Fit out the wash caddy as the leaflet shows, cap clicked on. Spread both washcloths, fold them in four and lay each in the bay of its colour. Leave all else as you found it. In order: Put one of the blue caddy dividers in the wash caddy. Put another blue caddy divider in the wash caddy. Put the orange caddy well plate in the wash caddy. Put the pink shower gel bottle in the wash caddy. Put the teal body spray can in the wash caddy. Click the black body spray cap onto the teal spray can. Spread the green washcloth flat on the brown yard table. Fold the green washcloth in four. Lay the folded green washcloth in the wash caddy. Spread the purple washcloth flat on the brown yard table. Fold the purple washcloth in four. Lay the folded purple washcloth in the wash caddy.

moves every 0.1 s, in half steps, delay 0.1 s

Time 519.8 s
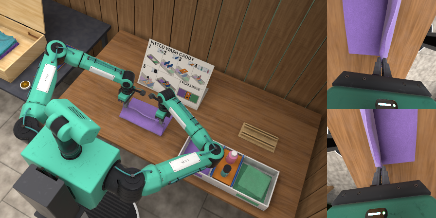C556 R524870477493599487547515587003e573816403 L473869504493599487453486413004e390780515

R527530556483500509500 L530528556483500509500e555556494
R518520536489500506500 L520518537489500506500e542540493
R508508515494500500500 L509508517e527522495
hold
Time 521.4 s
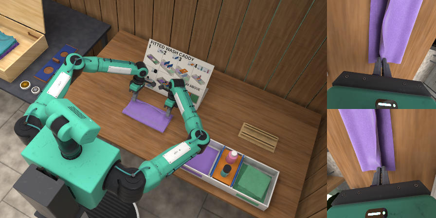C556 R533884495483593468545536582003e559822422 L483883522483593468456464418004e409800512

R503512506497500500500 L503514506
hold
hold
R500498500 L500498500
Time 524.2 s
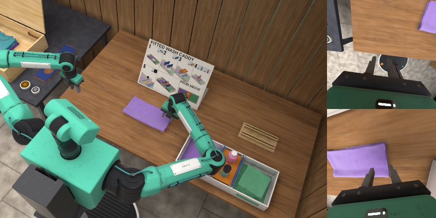C556 R531876486483598509587520455043e576821395 L405835504501600500587499451033e313771490

R500498497
hold
hold
hold
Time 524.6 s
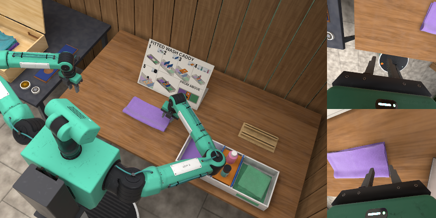C556 R531877485482598510586520453043e576821394 L404834503500600500588500453033e312772490

hold
hold
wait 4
R500516500
R500534500500502500500
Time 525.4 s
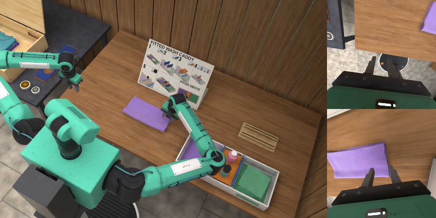C556 R531877485482598510586520454043e576821394 L404834503500600500588500453033e312772490

R500550500 L501498499
R501554501
R501544499
R501524499
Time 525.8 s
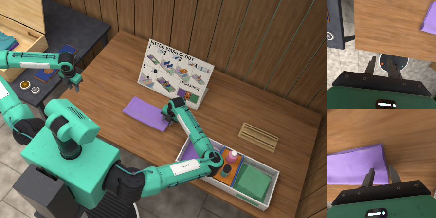C556 R531887486482598509586520453043e575825395 L404834503500600499588500453033e312772490

R500508497
hold
hold
hold
R500504497500500500500
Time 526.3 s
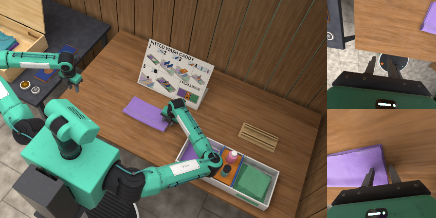C556 R532889486483598510586520453043e574827395 L404834503500600500588500453033e312772490

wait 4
R500504497500500500490
hold
hold
hold
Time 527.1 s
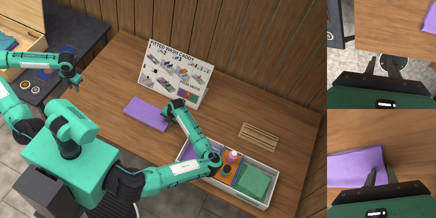C556 R532889486484598509586519453033e574827395 L404834503500600500588500453033e312772490

R499502499501500501490
hold
R499502499500500500497
hold
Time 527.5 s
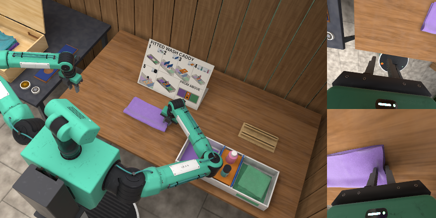C556 R532890486483598510586520453023e574827395 L404834503500600500588500453033e312772490

R500502497500500500490
hold
R500504497
hold
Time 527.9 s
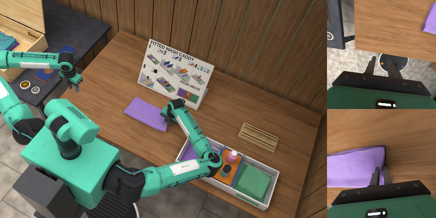C556 R531890486483598510586520453012e574827395 L404834503500600500588500453033e312772490

R500504497500500500494
R500504497500500500494
R501504496499500499495
R500504497499500499495
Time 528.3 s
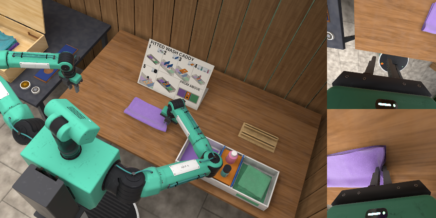C556 R531890486483598510586520453009e574827395 L404834503500600500588500453033e312772490

R500504497500500500495
hold
hold
R493490502497500497500
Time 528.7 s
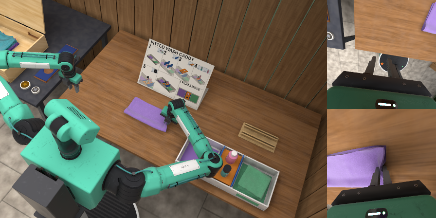C556 R531890486483598510586520453009e574827395 L404834503500600500588500453033e312772490

R482472505496498496500
R465448514496498493500
R451430523495498490500
R436422531492496485500 L498498496
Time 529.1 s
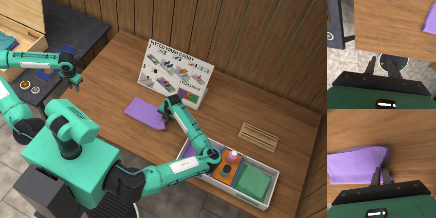C556 R526883488486599507587516453008e573825399 L404834503500600499588500453033e312772490

R426432535489496482500e453458598
R415446541488496478500
R412464541488496475500
R411486543486496474500
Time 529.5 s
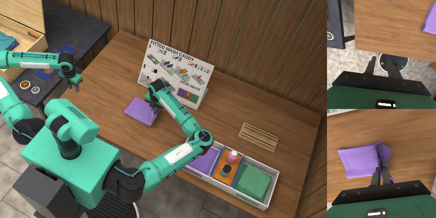C556 R510870497500600499589500455008e564817417 L404834503500600500588500453033e312772490

R412502541486498474500
R414520540489498474500
R421530538491496475500e390498578
R442526528492496482500e409500557
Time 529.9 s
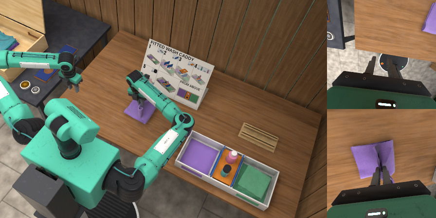C556 R492872506519598489588479458008e543814438 L404834503500600499588500453033e312772490

R462516517495498487500e436500536
R483508506
R494502500
R500498497500500500500
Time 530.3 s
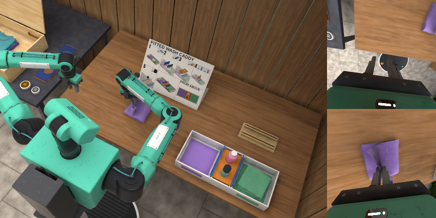C556 R485875510526595486587470460006e530814447 L404834503500600499588500453033e312772491

hold
R500498497
hold
hold
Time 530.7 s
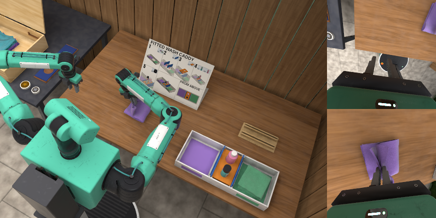C556 R484875510526595486587470460006e529814447 L404834503500600499588500453033e312772490

R499504499499500499500
R493512502498500496500
R485526505497498492500
R475538509494498489500
R475540509494498489500
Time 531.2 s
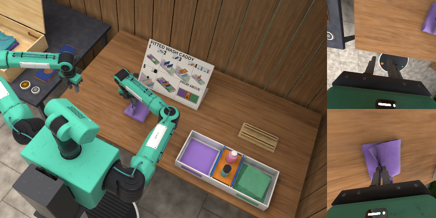C556 R483878511529594485586467460006e526815448 L404834503500600500588500453033e312772490

R480530506497498492522
R492514503498500496500
hold
R500500497
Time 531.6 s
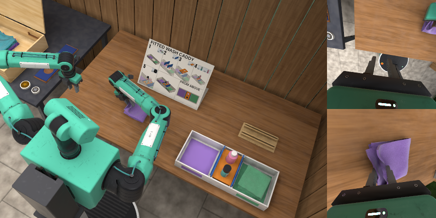C556 R479885513535592481584460463028e517819451 L404834503500600499588500453033e312772491

hold
hold
hold
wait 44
R500490497
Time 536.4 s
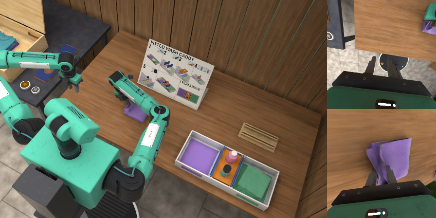C556 R479885513535592481584460462028e516819451 L404834503500600499588500453033e312772490

R497474500
R500454500503500503503
R503440497504500507509e523466499
R524450486508502518500e563476479
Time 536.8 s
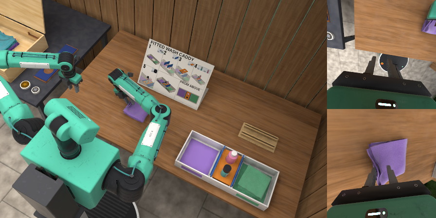C556 R478879513534592483584462462038e517817451 L404834503500600499588500453033e312772490

R550474476515504531508
R570494466518506539500
R575500463521506542508
R574500465521506542500
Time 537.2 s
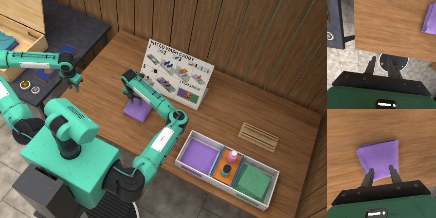C556 R489874508512599493589486457053e537815442 L404834503500600499588500453033e312772491

R571502465521506542503
R560500471517506535500
R545500479512504525500
R525498488508502512500
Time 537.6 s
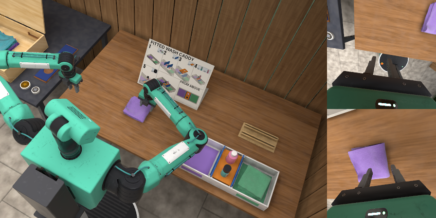C556 R502874502486599507587516453056e559823422 L404834503500600499588500453033e312772490

R508498494503500506500
Re501492501
R500500497
hold
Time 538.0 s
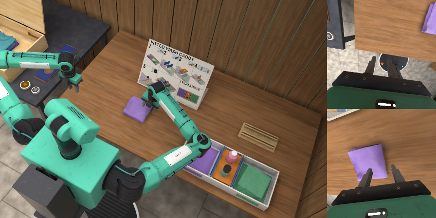C556 R504874501482598509586521454056e562824417 L404834503500600499588500453033e312772490

hold
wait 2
R503498497
hold
hold
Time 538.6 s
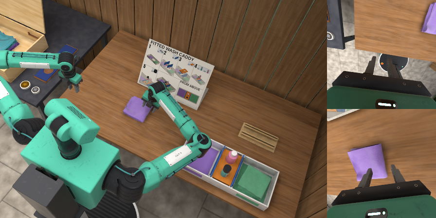C556 R505874501482598509586520453056e563823417 L404834503500600499588500453033e312772490

hold
R496510502500498500500
R492524506500496500500
R490538507500494500500
R492542506500494500500
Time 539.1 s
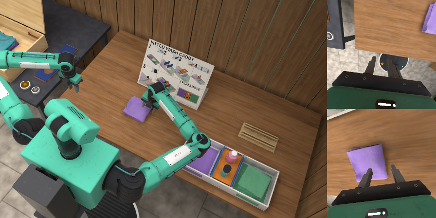C556 R504877502482598509587520455056e562825418 L404834503500600500588500453033e312772490

R493542502
R499538499
R500528497
R501518499
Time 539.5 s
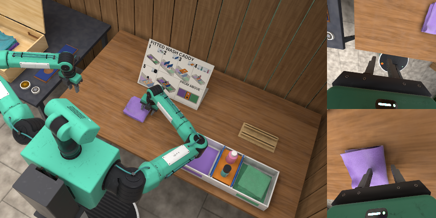C556 R502886503481598508588520457056e559829418 L404834503500600499588500453033e312772490

hold
hold
hold
hold
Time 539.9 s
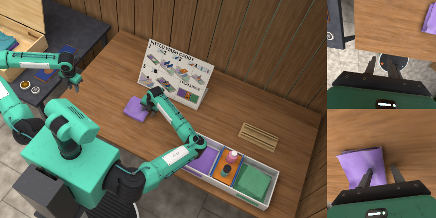C556 R502888503481598508588520457056e559830418 L404834503500600499588500453033e312772490

R500502497
hold
R500502497
R500502497
R500504497
R500504497500500500486
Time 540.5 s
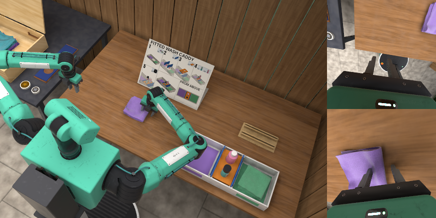C556 R502889503481598508588520457056e559830418 L404834503500600499588500453033e312772490

R499504499
R494504500500500500474
hold
R497504500500500500490
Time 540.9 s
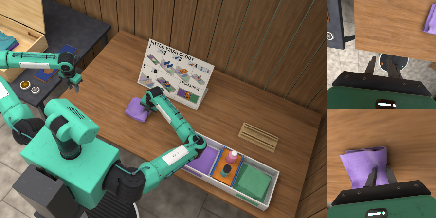C556 R502889503481598509588521457029e558831418 L404834503500600499588500453033e312772490

R496504499500500500490
R496506499499500499490
R494504500499500499490
R494506500500500500493
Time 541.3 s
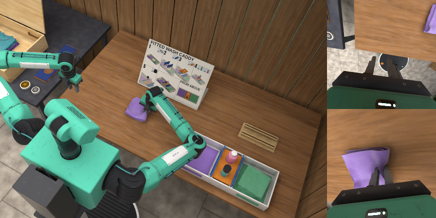C556 R501888504481598508588520457015e558831419 L404834503500600500588500453033e312772490

R494506500500500500493
R497506497500500500493
R497506497500500500494
R500508497500500500494
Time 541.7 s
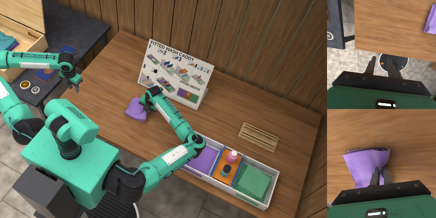C556 R500888504481598509588521457012e557831420 L404834503500600500588500453033e312772490

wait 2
R496486499499500499500
R490470502
R485446505498498496500
R480420506498498493500
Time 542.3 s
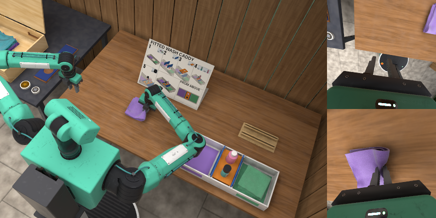C556 R499886504482598508588520457011e557829421 L404834503500600499588500453033e312772490

R480396506495500487500
R485388505492500485500e480430545
R493394499492498485500e482426540
R501404487492494485500
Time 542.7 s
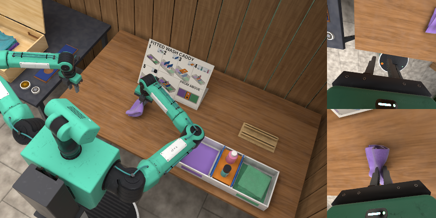C556 R496866506490599505589511457011e554819428 L404834503500600500588500453033e312772490

R513418471494488486500
R525436452497482489500
R537456434498474493500
R545470419497468497500
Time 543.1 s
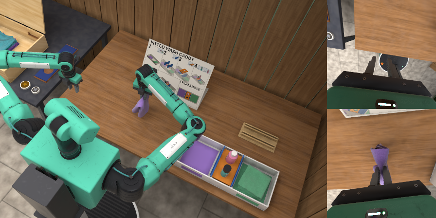C556 R498849501499600501593501464011e556807429 L404834503500600499588500453033e312772490

R551478413497464500500
R551480413499464499500
R552484412499464499500
R551484410499464501500e552492417
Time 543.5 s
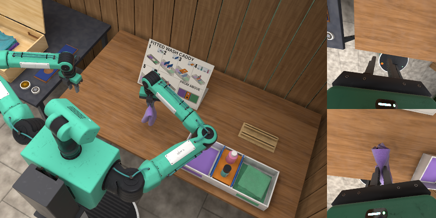C556 R507844484501600500599500487011e567806416 L404834503500600499588500453033e312772490

R551484410499464501500e548488416
R551482410499464501500
R552484412499464501500
R551482413500464500500
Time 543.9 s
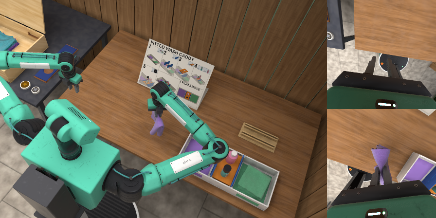C556 R518841466500600500599500512011e578804398 L404835503500600499588500453033e312773490

R549484412500464500500
R551484413500464500500
R551484413497466500500
R551484413497466500500e513486395
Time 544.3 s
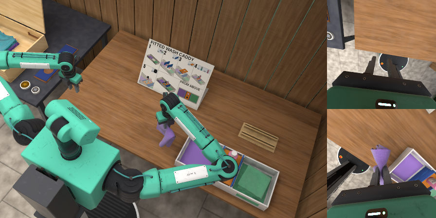C556 R528838448500600501593499537011e584803377 L404834503500600499588500453033e312773490

R549484412500464500500
R551482413500464500500
R549484412500466500500
R549484415500466500500
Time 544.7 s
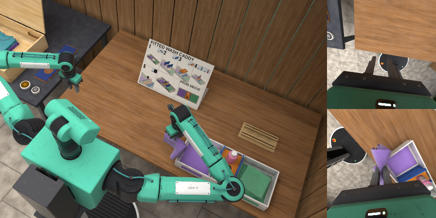C556 R539834430500600500581499559011e586800353 L404834503500600499588500453033e312772490

R549484415500464500500
R549482415500464500500
R546482415499466499500
R545484416499466499500
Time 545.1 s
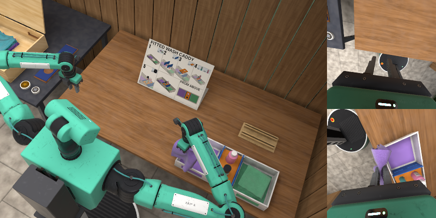C556 R549831412500600501564499577011e581798327 L404834503500600499588500453033e312772490

R535488436500474500500
R523492458500482500500
R512494481
hold
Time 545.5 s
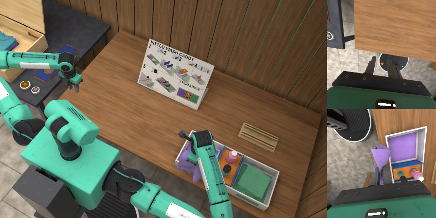C556 R557829398500600501549499587011e573795310 L404834503500600500588500453033e312772490

R499498499500498500500
hold
R497498497500498500500
R499498499
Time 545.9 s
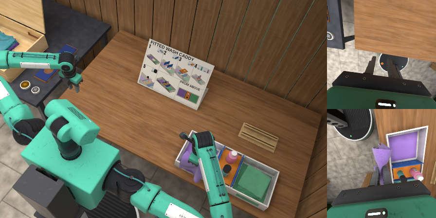C556 R558829398500600500548500588011e573795309 L404834503500600499588500453033e312772491

hold
hold
hold
hold
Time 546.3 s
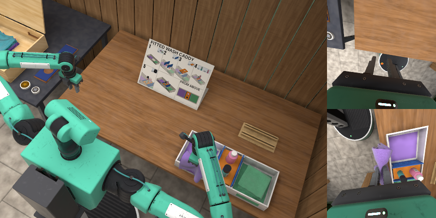C556 R558829398500600500548500588011e573795309 L404834503500600500588500453033e312772491

hold
hold
hold
hold
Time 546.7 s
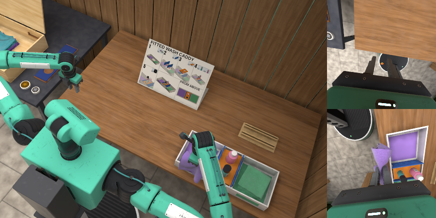C556 R558829398500600500548500588011e573795309 L404834503500600500588500453033e312772491

hold
hold
hold
hold
